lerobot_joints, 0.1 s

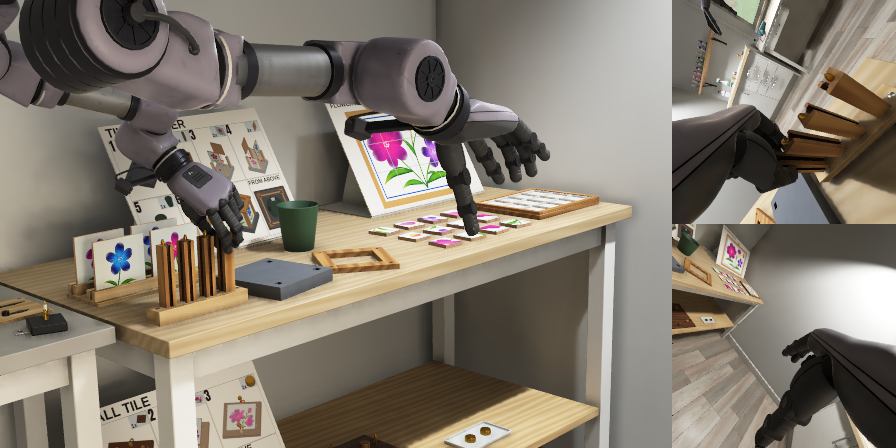R joints -46 17 132 14 -27 -17, 299 -290 273, 39 -7 -92, 86 39 33, 96, tips 15 -12 123, 26 105 124, 5 106 125, -16 106 122, -40 102 103. L joints -21 31 94 74 -50 -112, 330 353 107, 45 6 -89, -13 99 0, 17, tips 15 -29 125, 22 -62 126, 5 -62 126, -11 -40 66, -27 -38 60. Torso joints 788. Base. Camera -529 -1107 494, 59 78 -21, 80 -60 -3
{"right_j1.pos": -45.6, "right_j2.pos": 16.7, "right_j3.pos": 131.8, "right_j4.pos": 13.6, "right_j5.pos": -27.3, "right_j6.pos": -16.8, "right_grip.pos": 100, "right_thumb_x.pos": 15.0, "right_thumb_y.pos": -12.1, "right_thumb_z.pos": 123.1, "right_index_x.pos": 25.9, "right_index_y.pos": 105.5, "right_index_z.pos": 124.4, "right_middle_x.pos": 5.0, "right_middle_y.pos": 106.4, "right_middle_z.pos": 125.3, "right_ring_x.pos": -16.1, "right_ring_y.pos": 106.2, "right_ring_z.pos": 121.7, "right_little_x.pos": -39.7, "right_little_y.pos": 102.1, "right_little_z.pos": 103.2, "left_j1.pos": -20.5, "left_j2.pos": 30.8, "left_j3.pos": 94.4, "left_j4.pos": 74.4, "left_j5.pos": -49.9, "left_j6.pos": -111.9, "left_grip.pos": 18, "left_thumb_x.pos": 15.0, "left_thumb_y.pos": -29.3, "left_thumb_z.pos": 124.9, "left_index_x.pos": 21.7, "left_index_y.pos": -61.6, "left_index_z.pos": 126.0, "left_middle_x.pos": 5.0, "left_middle_y.pos": -61.7, "left_middle_z.pos": 125.6, "left_ring_x.pos": -11.3, "left_ring_y.pos": -40.0, "left_ring_z.pos": 66.0, "left_little_x.pos": -27.1, "left_little_y.pos": -37.8, "left_little_z.pos": 59.9, "t1.pos": 788.5, "forward.pos": 0.0, "left.pos": 0.0, "turn_left.pos": 0.0}

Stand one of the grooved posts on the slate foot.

{"right_j1.pos": -45.6, "right_j2.pos": 16.6, "right_j3.pos": 131.8, "right_j4.pos": 13.6, "right_j5.pos": -27.3, "right_j6.pos": -16.8, "right_grip.pos": 100, "right_thumb_x.pos": 15.0, "right_thumb_y.pos": -12.0, "right_thumb_z.pos": 123.1, "right_index_x.pos": 25.9, "right_index_y.pos": 105.4, "right_index_z.pos": 124.4, "right_middle_x.pos": 5.0, "right_middle_y.pos": 106.3, "right_middle_z.pos": 125.3, "right_ring_x.pos": -16.1, "right_ring_y.pos": 106.2, "right_ring_z.pos": 121.8, "right_little_x.pos": -39.7, "right_little_y.pos": 102.0, "right_little_z.pos": 103.2, "left_j1.pos": -20.5, "left_j2.pos": 30.8, "left_j3.pos": 94.3, "left_j4.pos": 74.4, "left_j5.pos": -49.9, "left_j6.pos": -112.0, "left_grip.pos": 1, "left_thumb_x.pos": 16.0, "left_thumb_y.pos": -44.3, "left_thumb_z.pos": 120.9, "left_index_x.pos": 20.7, "left_index_y.pos": -53.6, "left_index_z.pos": 124.0, "left_middle_x.pos": 5.0, "left_middle_y.pos": -57.6, "left_middle_z.pos": 123.6, "left_ring_x.pos": -11.3, "left_ring_y.pos": -40.0, "left_ring_z.pos": 65.0, "left_little_x.pos": -27.1, "left_little_y.pos": -37.8, "left_little_z.pos": 57.9, "t1.pos": 788.5, "forward.pos": 0.0, "left.pos": 0.0, "turn_left.pos": 0.0}
